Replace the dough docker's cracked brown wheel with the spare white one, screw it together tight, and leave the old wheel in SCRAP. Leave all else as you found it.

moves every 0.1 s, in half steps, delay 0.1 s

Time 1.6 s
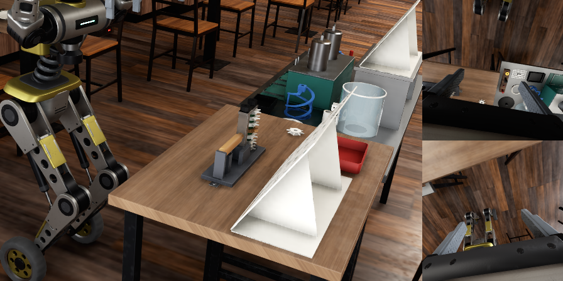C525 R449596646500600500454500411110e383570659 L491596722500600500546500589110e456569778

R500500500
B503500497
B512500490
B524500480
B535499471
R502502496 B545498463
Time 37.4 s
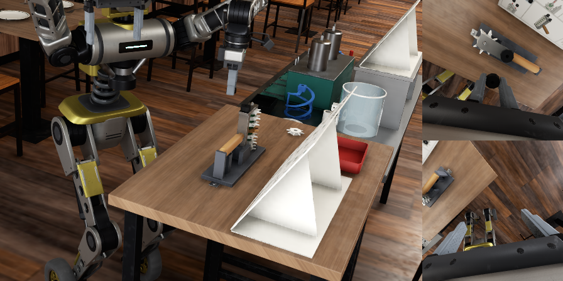C525 R453596580500600500421500439110e399570619 L523638623500600500476500403026e537587695

L418556472500604500500
L439576479499604502500e496538464
L462592486499604502500e507546473
L483608495500604500500
L494614498500600500500
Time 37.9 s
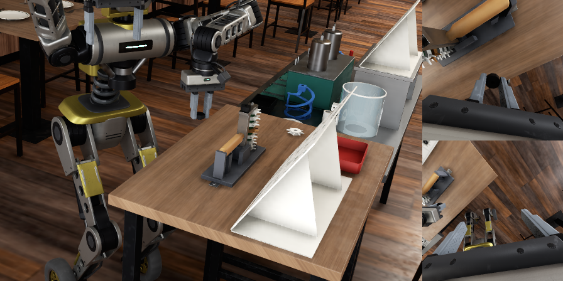C525 R453596580500600500421500439110e399570619 L506658617500600500405500467026e535597684

L498606499499588502500
L500590500499570502500
L502566501498540499500
L502542501
L500520500500502500500
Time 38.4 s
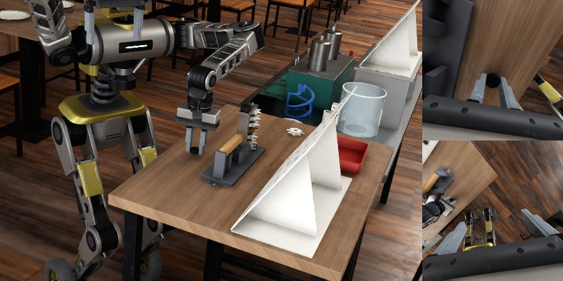C525 R453596580500600500421500439110e399570619 L506682617500600500404500529026e539612680

L500508500
L500502500
L500502500500500500516
hold
hold
hold
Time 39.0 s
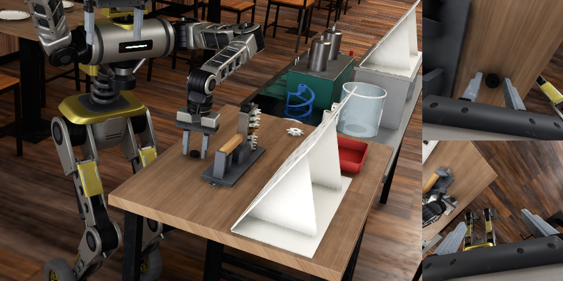C525 R453596580500600500421500439110e399570619 L506684617500600500404500529042e539613680

L500500500
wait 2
L500478500500502500500
L500454500500510500500
L500432500500544500500
L500418500500582500500
L500410500500598500500
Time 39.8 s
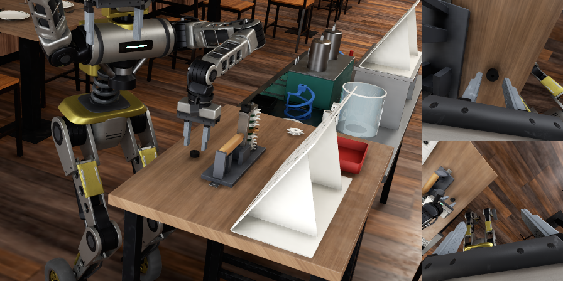C525 R453596580500600500421500439110e399570619 L506675617500600500410500543042e539610681

L502410501500602500500e492468508
L506414500500604500500
L515420500501606498500
L528432501501606498500
L539442499500604500500
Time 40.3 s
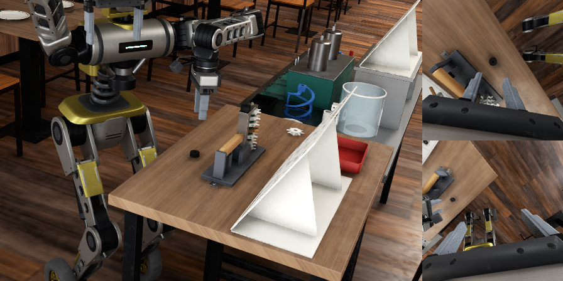C525 R453596580500600500421500439110e399570619 L507651617500600500485500599042e537603683

L555456499500604500500
L567468500500604500500
L580478501500604500500
L586486502501602498500
L575492501501588498500
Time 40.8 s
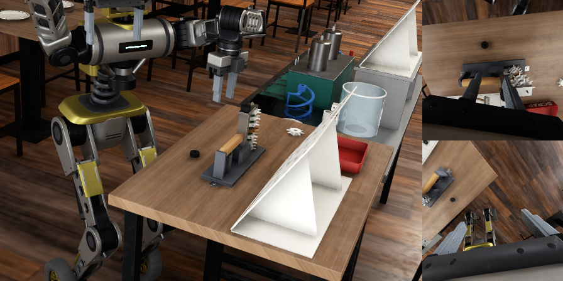C525 R453596580500600500421500439110e399570619 L523639617499600500574501567042e540603685

L558494501500566500500
L533496499498538499500
L513498499499516497500
hold
hold
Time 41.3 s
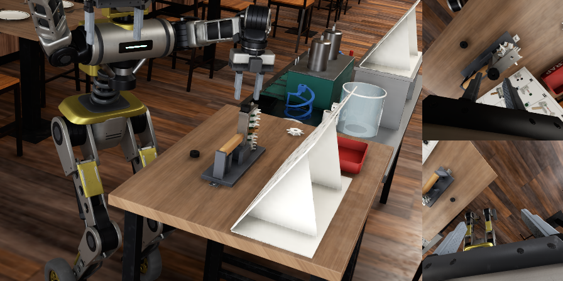C525 R453596580500600500421500439110e399570619 L537638617500600500598500521042e542605686

L498500499500500500500
hold
L500500500
hold
L502510501
L502524501
L502534501500498500500e510508506
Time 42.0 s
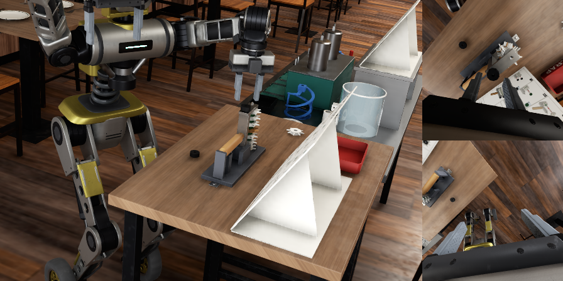C525 R453596580500600500421500439110e399570619 L537639617500600500598500520042e542605686

L502534501
L500526500
L500514500
L500504500
hold
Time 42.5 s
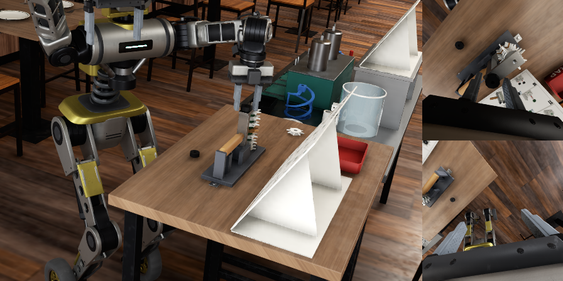C525 R453596580500600500421500439110e399570619 L537646618500600500598500521042e544607688

L500500500500500500472
hold
hold
hold
L500500500500492500500
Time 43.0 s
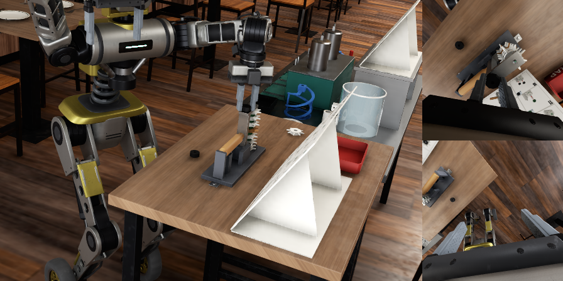C525 R453596580500600500421500439110e399570619 L537646617500600500598500521026e544608688

L500500500500456500500
L500500500500416500500
L500500500499396502500
L500500500499394502500
L500500500499394502500
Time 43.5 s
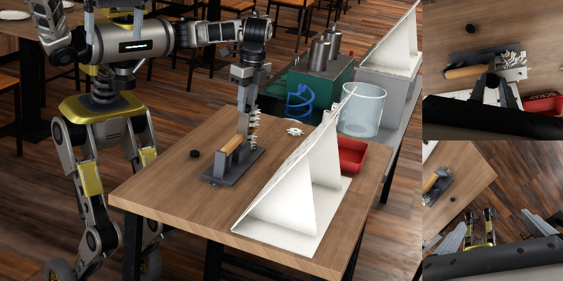C525 R453596580500600500421500439110e399570619 L537646618500600500566500575025e544607688

L500500500499394502500
L500500500499394502500
L500500500499394502500
L500500500499392502500e498486506
L500500500500392500500
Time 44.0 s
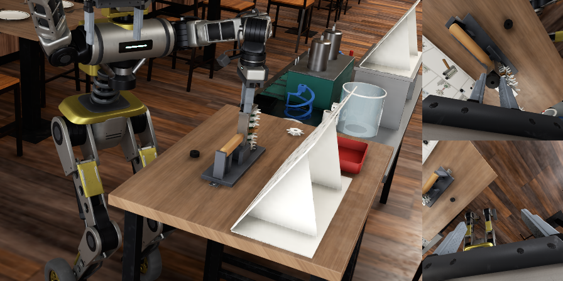C525 R453596580500600500421500439110e399570619 L537646618500600500471500596026e543606688

L500500500500394500500
L500500500498394499500
L500500500498394499500
L500500500500394500500
L500500500500394500500
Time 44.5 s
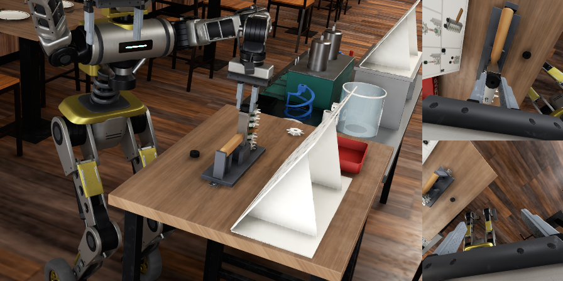C525 R453596580500600500421500439110e399570619 L537646618500600500404500526025e543603689

L500500500500394500500
L500500500500394500500
L500500500500394500500e494484504
L500500500500394500500
L500500500500394500500
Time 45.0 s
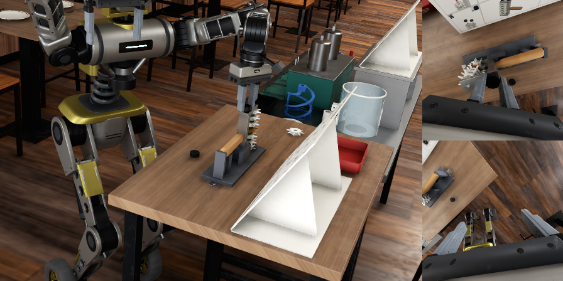C525 R453596580500600500421500439110e399570619 L537646618500600500426500432025e541600689

L500500500500394500500
L500500500500394500500
L500500500500394500500
L500500500500394500500
L500500500500394500500
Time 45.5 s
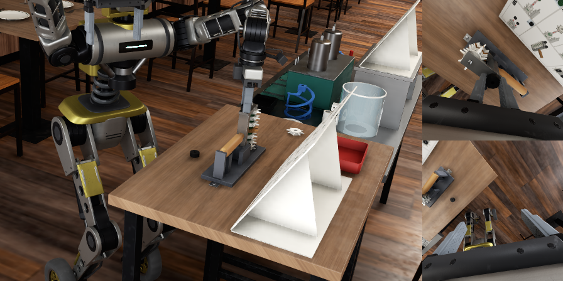C525 R453596580500600500421500439110e399570619 L537646618500600500518500402025e540597689

L500500500500392500500e488482502
L500500500500392500500
L500500500500402500510
L500500500500440500507
L500500500500478500500
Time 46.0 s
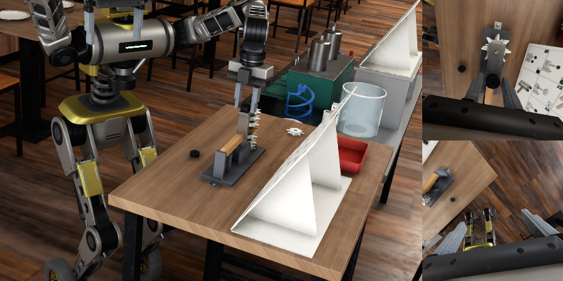C525 R453596580500600500421500439110e399570619 L537646618500600500590500457035e538593690

hold
L500500500500508500500
L500500500500548500500
L502500501500588500500
L502500501500606500500
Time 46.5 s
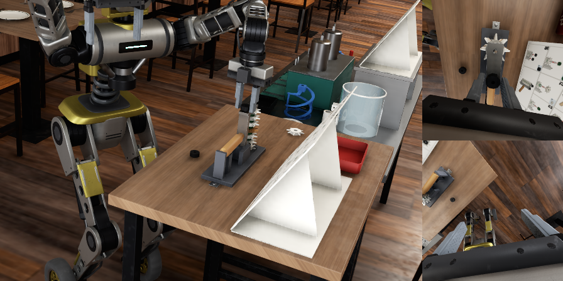C525 R453596580500600500421500439110e399570619 L537646618500600500580500440032e538593690

L500500500500610500500
L500500500500610500500
L500500500500610500500
L500500500500610500500
L500500500500610500500
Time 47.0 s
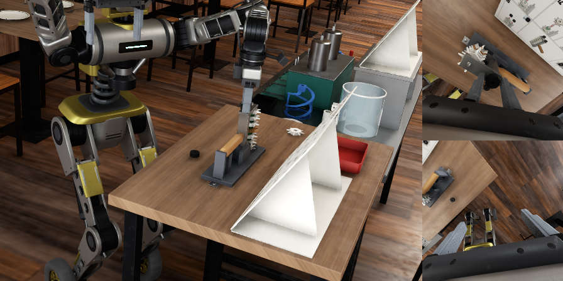C525 R453596580500600500421500439110e399570619 L537646618500600500488500401032e540597689

L500500500498610499500e504506500
L500500500498610499500
L500500500500610500500
L500502500500610500500
L500500500500610500500
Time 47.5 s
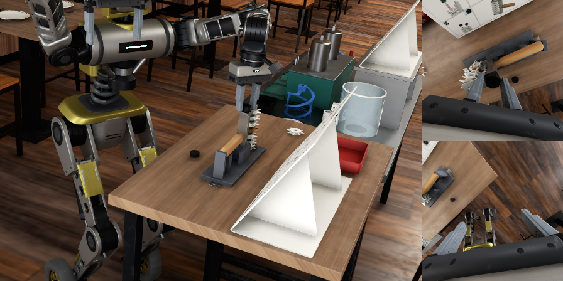C525 R453596580500600500421500439110e399570619 L537646618499600500408499461032e542600689

L500500500500610500500
L500500500500610500500
L500500500498610499500
L500500500498610499500e503502499
L500500500500610500500
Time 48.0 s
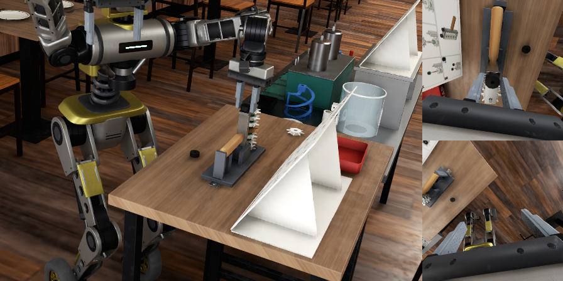C525 R453596580500600500421500439110e399570619 L537646618500600500420500560032e543604689

L500500500501610498500
L500502500501608498500
L500500500500608500500
L500500500500610500500
L500500500500610500500
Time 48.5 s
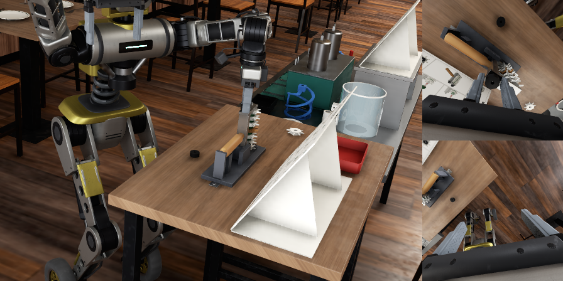C525 R453596580500600500421500439110e399570619 L537646618500600500511500599032e544606688

L500500500500602500500
L500500500500564500500
L500500500
hold
L500500500500500500481
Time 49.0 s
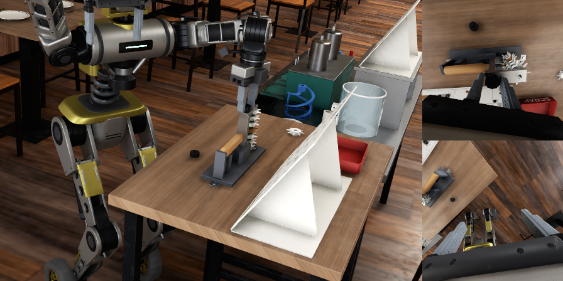C525 R453596580500600500421500439110e399570619 L537646618500600500566500575032e544607688

hold
hold
hold
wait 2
L500500500500454500500
L500500500500406500500e497488501
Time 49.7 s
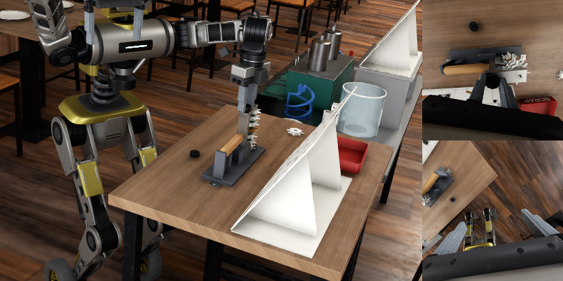C525 R453596580500600500421500439110e399570619 L537646618500600500562500578026e544607688

L500500500500392500500
L500500500500390500500
L500500500500390500500
L500500500500390500500
L500500500499390502500
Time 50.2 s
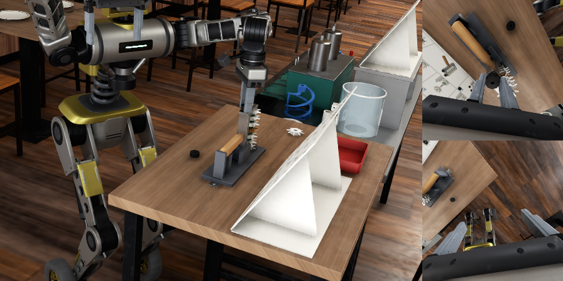C525 R453596580500600500421500439110e399570619 L537646618500600500465500594026e543605688

L500500500499390502500
L500500500500390500500e495486502
L500500500500390500500
L500500500500390500500
L500500500499390502500
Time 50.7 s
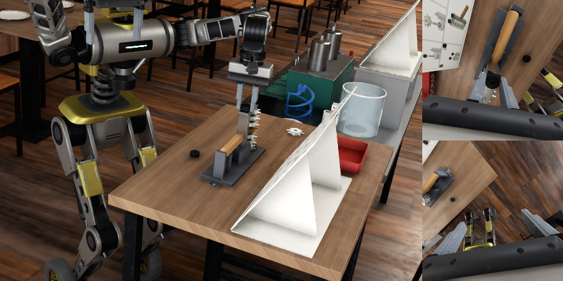C525 R453596580500600500421500439110e399570619 L537646617500600500401500516026e543602689

L500500500499390502500
L500500500499390502500
L500500500499390502500
L500500500499390502500e493482501
L500500500499390502500
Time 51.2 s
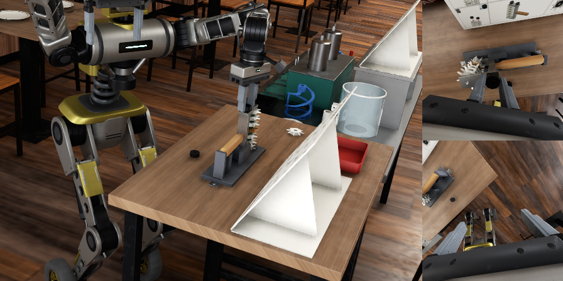C525 R453596580500600500421500439110e399570619 L537646618500600500437500423026e542600689

L500500500499390502500
L500500500500390500500
L500500500500390500500
L500500500500390500500
L500500500500390500500
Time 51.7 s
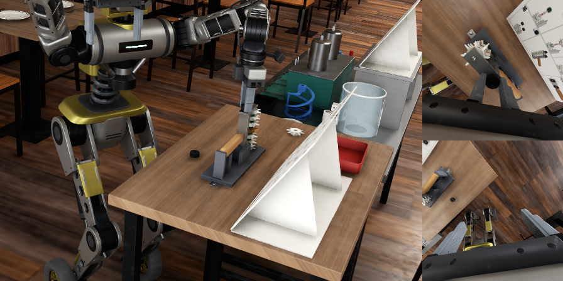C525 R453596580500600500421500439110e399570619 L537646618500600500535500406026e540596689

L500500500500390500500
L500500500500398500510
L500500500500436500507
L500500500500478500500
hold
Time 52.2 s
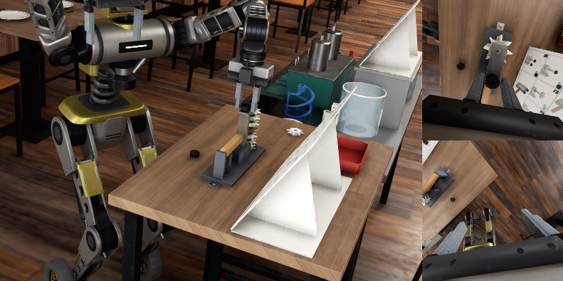C525 R453596580500600500421500439110e399570619 L537646618500600500592500461033e538593690

L500500500500508500500
L500500500500548500500
L500500500500588500500
L500500500500606500500
L500500500500610500500e504508500
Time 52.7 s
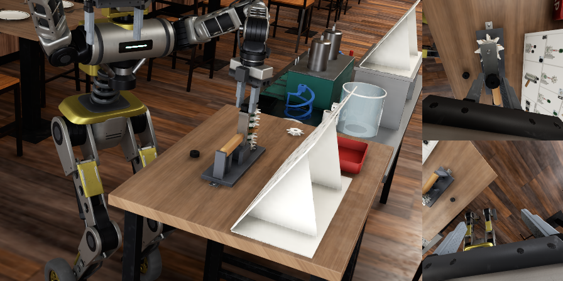C525 R453596580500600500421500439110e399570619 L537645618500600500566500425033e539595690

L500500500500610500500
L500500500500610500500
L500500500498610499500
L500500500498610499500
L500500500500610500500
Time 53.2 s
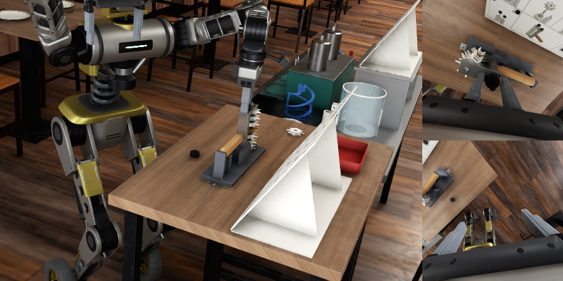C525 R453596580500600500421500439110e399570619 L537645618500600500468499405033e541598689

L500500500500610500500
L500500500500610500500
L500500500500610500500
L500502500501608498500
L500500500500608500500e502504501
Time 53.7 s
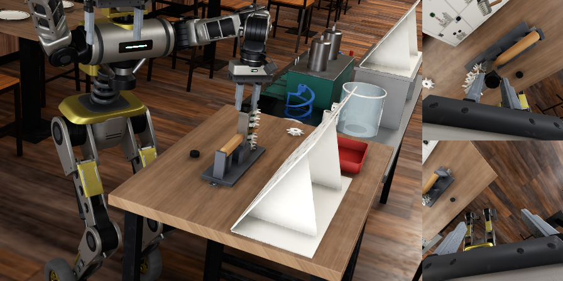C525 R453596580500600500421500439110e399570619 L537646618499600500402500481033e542602689

L500500500500610500500
L500500500498610499500
L500500500500610500500
L502500501500610500500
L500500500500610500500
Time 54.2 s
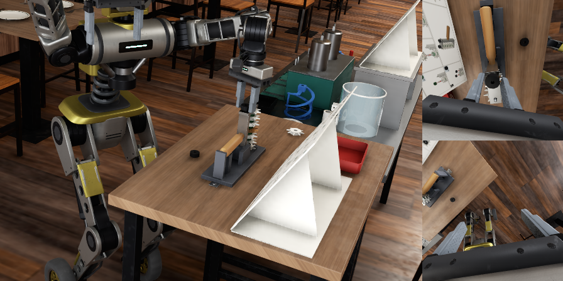C525 R453596580500600500421500439110e399570619 L537645618500600500434500575033e543604688

L500500500500610500500
L500500500500610500500
L500500500500610500500
L500500500500610500500
L501500498500602500500
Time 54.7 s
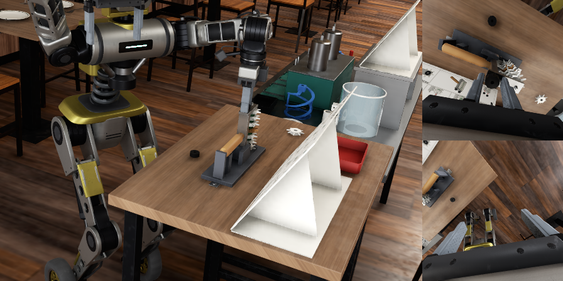C525 R453596580500600500421500439110e399570619 L537645618500600500532500595033e544606688

L500500500500564500500
hold
L500500500
L500500500500500500481
hold
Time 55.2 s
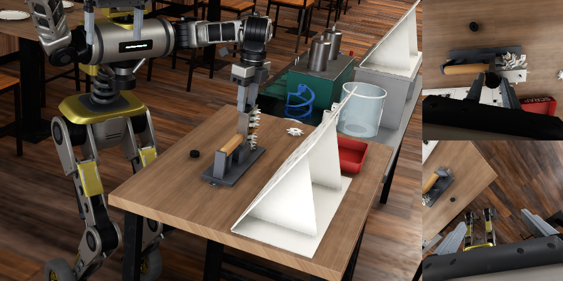C525 R453596580500600500421500439110e399570619 L537645618499600500566501575031e544608688

hold
hold
L500500500500492500500e497492501
L500500500500452500500
L500500500500412500500
L500500500500394500500
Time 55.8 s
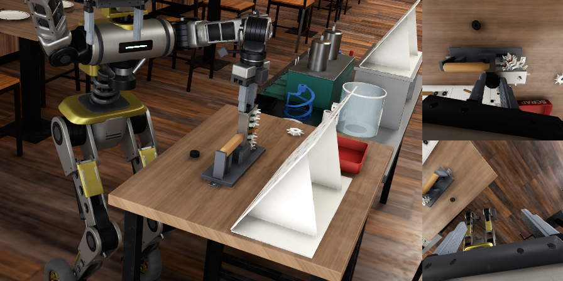C525 R453596580500600500421500439110e399570619 L537645618500600500553500585027e544606688

L500500500500390500500
L500500500500390500500
L500500500500390500500
L500500500500390500500
L500500500500390500500e496486500
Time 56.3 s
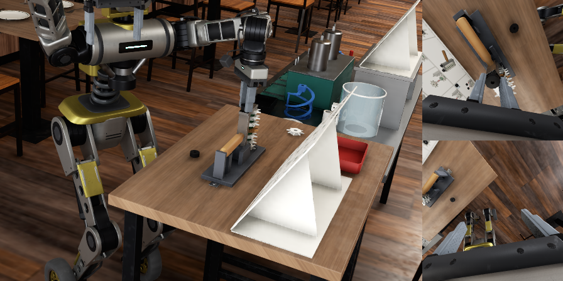C525 R453596580500600500421500439110e399570619 L537645618500600500455500589027e543605688

L500500500500390500500
L500500500499390502500
L500500500499390502500
L500500500499390502500
L500500500499390502500
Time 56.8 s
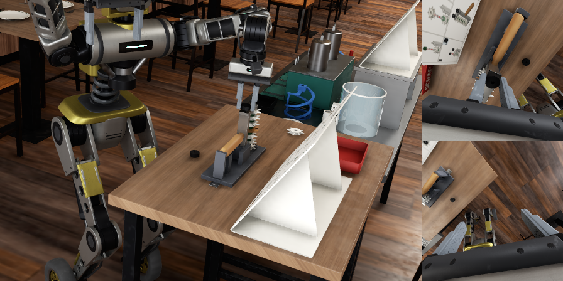C525 R453596580500600500421500439110e399570619 L537645618500600500400500506027e542602689

L500500500499390502500e495486502
L500500500499390502500
L500500500500390500500
L500500500499390502500
L500500500499390502500
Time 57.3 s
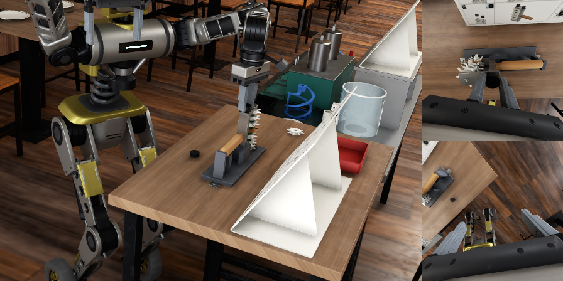C525 R453596580500600500421500439110e399570619 L537645618500600500445500416027e541599689

L500500500500390500500
L500500500500390500500
L500500500500390500500e492482503
L500500500500390500500
L500500500500390500500
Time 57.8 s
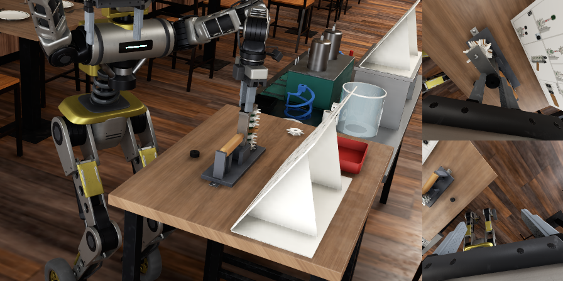C525 R453596580500600500421500439110e399570619 L537645618500600500545500411027e539595689

L500500500500398500510
L500500500498436499506
hold
hold
hold
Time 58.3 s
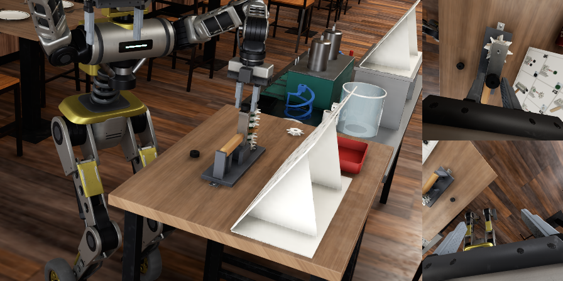C525 R453596580500600500421500439110e399570619 L537645618500600500592500461033e538593690

hold
hold
L500500500500544500500
L500500500500590500500
L500502500502604501500
L500500500500604500500
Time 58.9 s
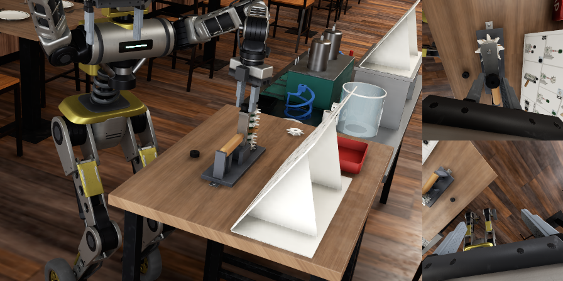C525 R453596580500600500421500439110e399570619 L537645618500600500567500426033e539594690

L500500500500606500500
L500500500500606500500
L500500500500606500500
L500500500500606500500e502506501
L500500500498606499500
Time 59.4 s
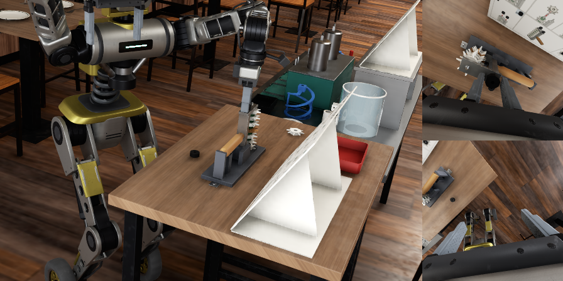C525 R453596580500600500421500439110e399570619 L537645618499600500473500404033e541598689

L500500500498606499500
L500500500500606500500
L500500500501606498500
L501500498500606500500
L500502500500606500500
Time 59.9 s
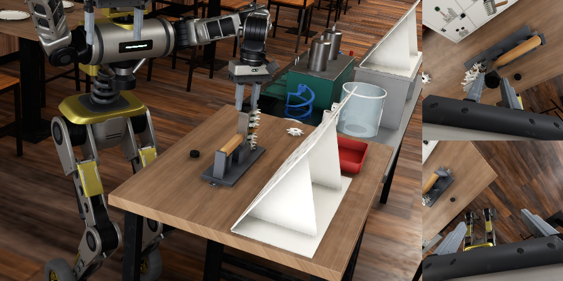C525 R453596580500600500421500439110e399570619 L537645618500600500404500472033e542601689

L500502500500606500500
L500500500500606500500
L500500500500606500500
L500500500500606500500
L500500500500606500500e500502500
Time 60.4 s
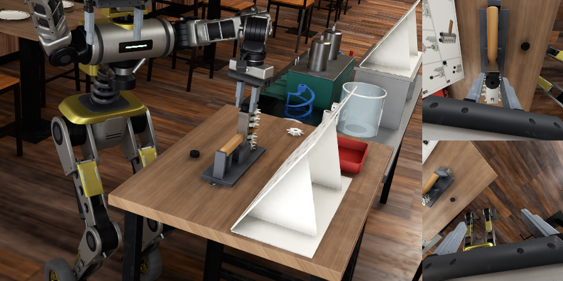C525 R453596580500600500421500439110e399570619 L537645618500600500425500566033e543604688

L500500500500606500500
L500500500500606500500
L500500500500606500500
L500500500500606500500
L500500500500606500500
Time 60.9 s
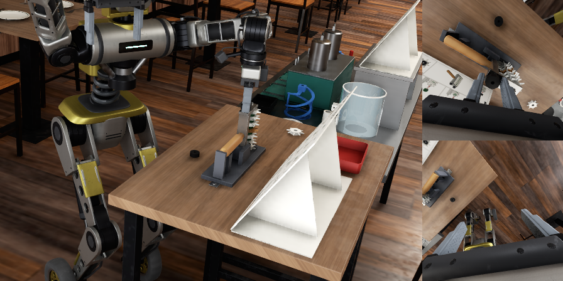C525 R453596580500600500421500439110e399570619 L537645618500600500516500599033e543606688

L500500500500606500500
L500500500500604500500
L500500500500604500500
L500500500500598500500
L500500500500562500500
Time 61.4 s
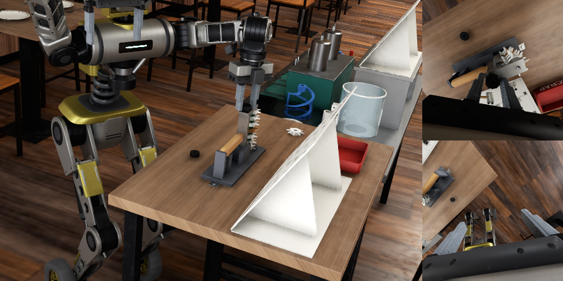C525 R453596580500600500421500439110e399570619 L537645618500600500592500540033e544608687

L500500500500522500500
hold
L500500500500500500481
hold
hold
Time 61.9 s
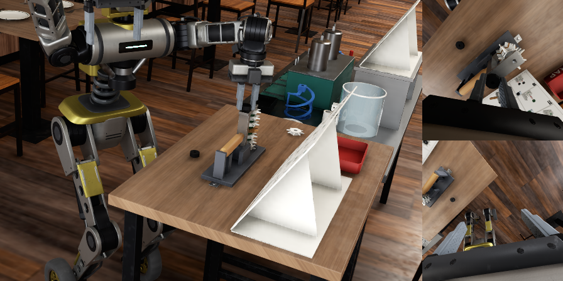C525 R453596580500600500421500439110e399570619 L537645618500600500598500522026e544608687

hold
L500500500500492500500
L500500500500454500500
L500500500500414500500e498488504
L500500500500398500500
L500500500500396500500
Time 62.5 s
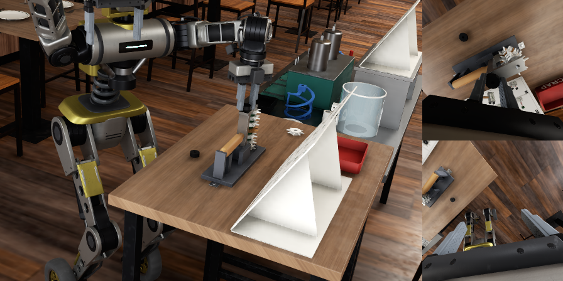C525 R453596580500600500421500439110e399570619 L537645618500600500585500553026e544607687

L500500500500394500500
L500500500500394500500
L500500500500394500500
L500500500500394500500
L500500500500394500500
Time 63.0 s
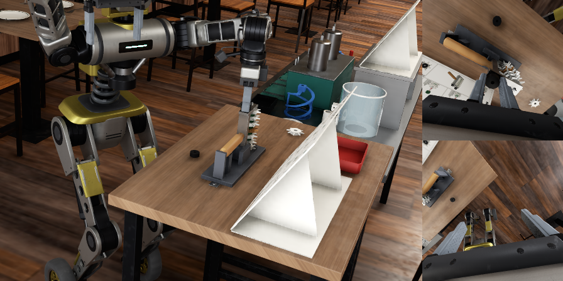C525 R453596580500600500421500439110e399570619 L537645618500600500501500600026e543606688

L500500500500394500500
L500500500500394500500e497486503
L500500500500394500500
L500500500500394500500
L500500500499394502500
